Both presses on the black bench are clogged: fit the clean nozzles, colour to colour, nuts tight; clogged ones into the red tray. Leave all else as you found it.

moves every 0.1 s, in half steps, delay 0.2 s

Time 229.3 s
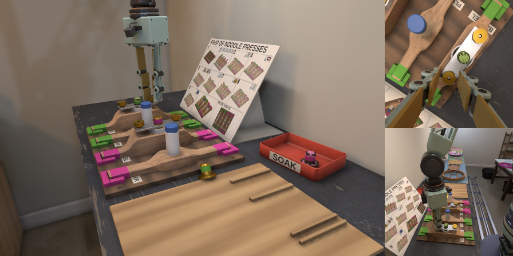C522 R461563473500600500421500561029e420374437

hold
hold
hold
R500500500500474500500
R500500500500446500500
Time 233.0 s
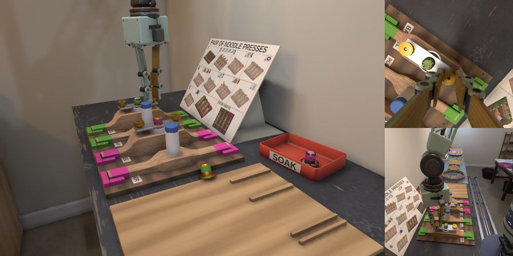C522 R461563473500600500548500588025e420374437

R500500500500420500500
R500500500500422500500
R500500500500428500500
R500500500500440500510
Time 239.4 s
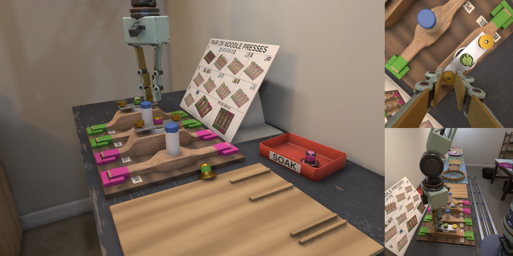C522 R461563473500600500411500545025e420374436

R500500500500426500500
R500500500500424500500
R500500500500422500500
R500500500500422500500
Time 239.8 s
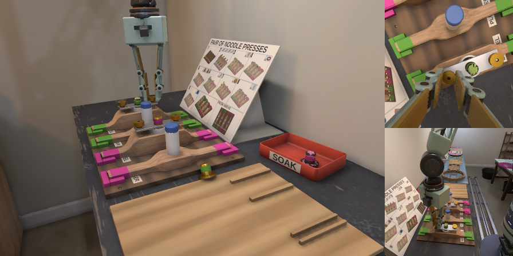C522 R461563473500600500400500492025e420374436

R500500500500422500500
R500500500500422500500
R500500500500422500500
R500500500500424500500
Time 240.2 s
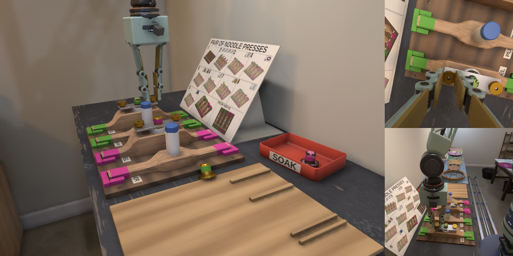C522 R461563473500600500422500437025e420374436

R500500500500424500500
R500500500500422500500
R500500500500422500500
R500500500500422500500
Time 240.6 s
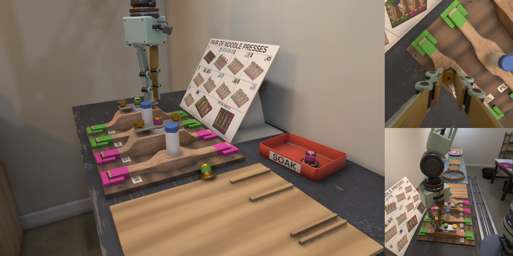C522 R461562473500600500472500404025e420374436

R500500500500422500500
R500500500500422500500
R500500500500422500500
R500500500500422500500
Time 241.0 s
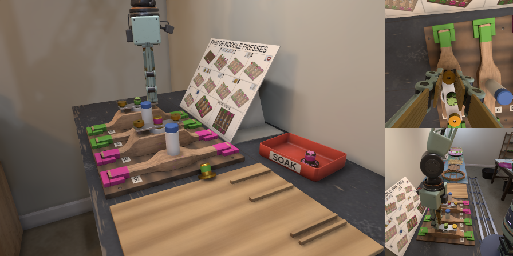C522 R461562472500600500532500405025e420374436

R500500500500424500500
R500500500500424500500
R500500502500422500500
R500500502500422500500
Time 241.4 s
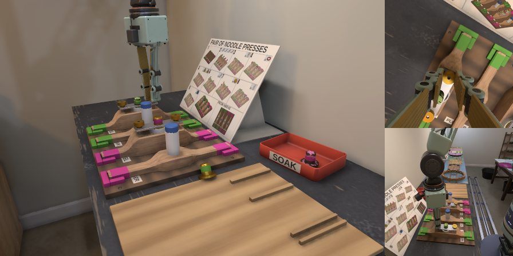C522 R461562472500600500580500439025e420373436

R500500500500422500500
R500500500500422500500
R500500500500422500500
R500500500500422500500
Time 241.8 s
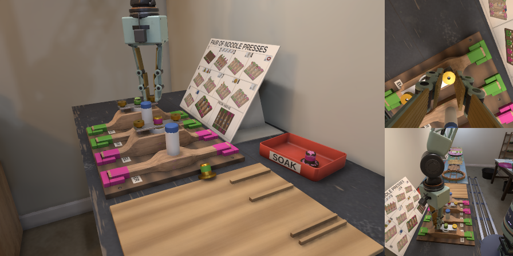C522 R461562473500600500600500496025e420373437

R500500500500422500500
R500500500500424500500
R500500500500424500500
R500500500500422500500
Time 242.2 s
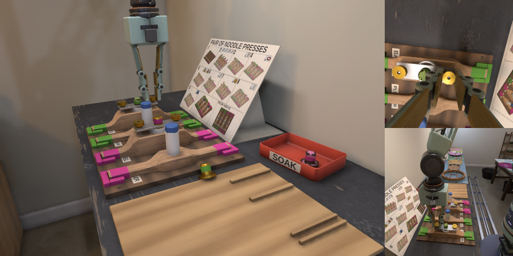C522 R461562473500600500585500553025e420373436

R500500500500422500500
R500500500500422500500
R500500500500422500500
R500500500500422500500
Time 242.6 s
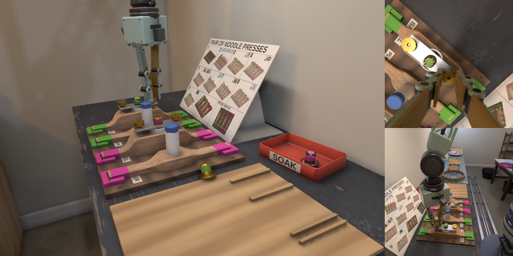C522 R461562473500600500539500592025e420373436

R500500500500424500500
R500500500500430500500
R500500498500442500510
R500500498500466500500
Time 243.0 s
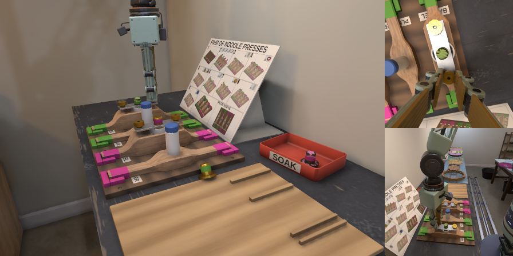C522 R461562473500600500481500598025e420373436

R498500500
hold
R500500500500506500500
R502500500500528500500
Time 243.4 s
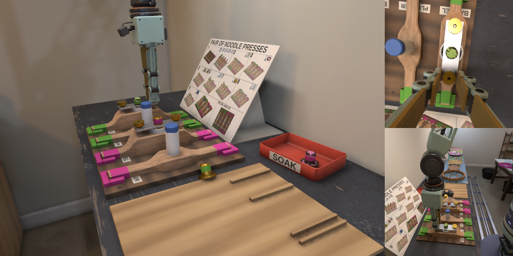C522 R461562473500600500460500592035e420373436

R500500500500552500500
R500500500500566500500
R500500500500574500500
R500500500500578500500
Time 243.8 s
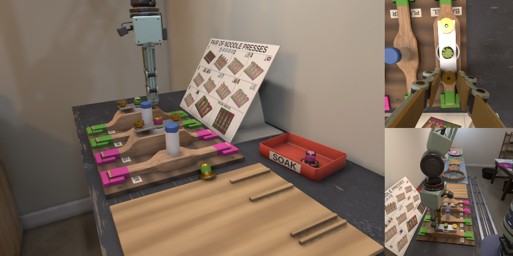C522 R461562473500600500487500599035e420373436

R500500500500578500500
R500500500500576500500
R500500500500576500500
R500500500500578500500
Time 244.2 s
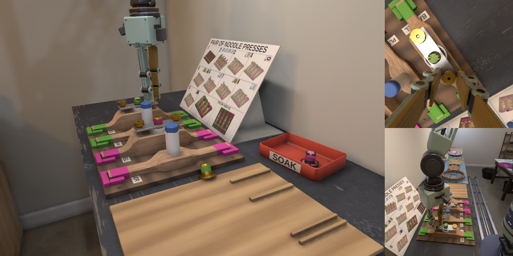C522 R461562473500600500545500589035e420373436

R500500500500580500500
R500500500500580500500
R500500500500578500500
R500500500500578500500
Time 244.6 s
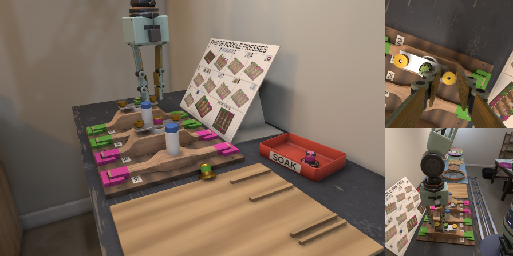C522 R461562472500600500588500547035e420373436

R500500500500576500500
R500500500500576500500
R500500500500578502500
R500500500500578502500
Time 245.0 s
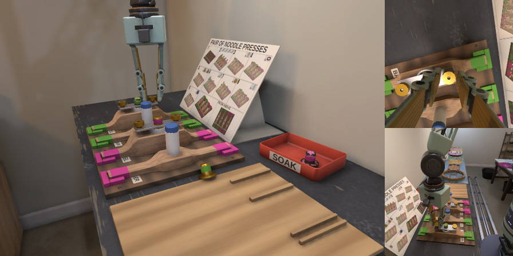C522 R461562472500600500599500489035e419373436

R500500500500576500500
R500500500500576500500
R500500500500578500500
R500500500500580500500
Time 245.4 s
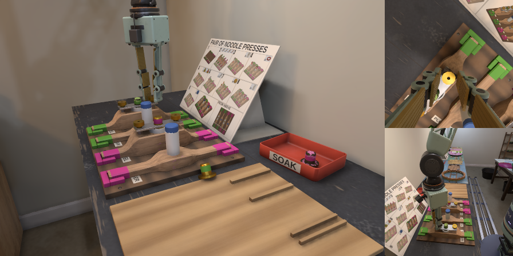C522 R461562473500600500576500435035e420373436

R498500500500580500500
R500500500500578500500
R500500500500576500500
R500500500500576500500
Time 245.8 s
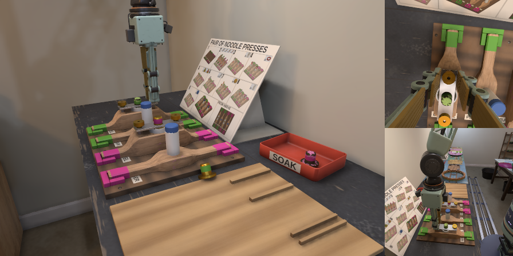C522 R461562472500600500524500403035e420373436

R500500500500576500500
R500500502500578500500
R500500500500578500500
R500500500500576500500
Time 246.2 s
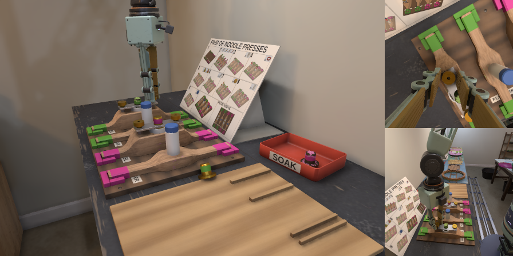C522 R461562473500600500465500406035e420373436

R500500500500578500500
R500500500500580500500
R500500500500578500500
R500500500500576500500
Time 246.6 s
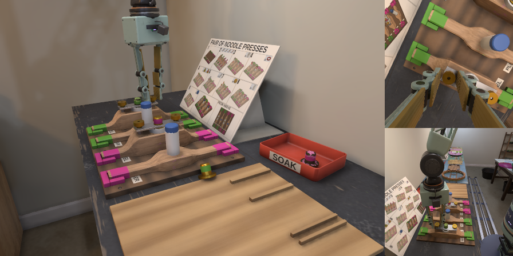C522 R461562473500600500418500443035e420373436

R500500500500578500500
R500500500500578500500
R500500500500572500500
R500500500500564500500
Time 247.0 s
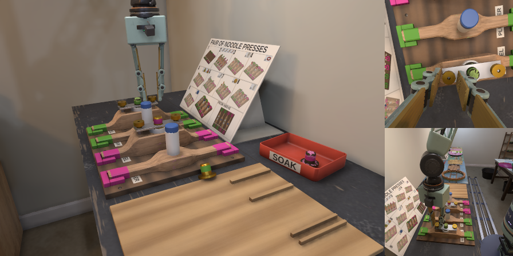C522 R461562473500600500400500500035e420373436

R500500500500542500500
R500500500500516500500
hold
R500500500500500500481
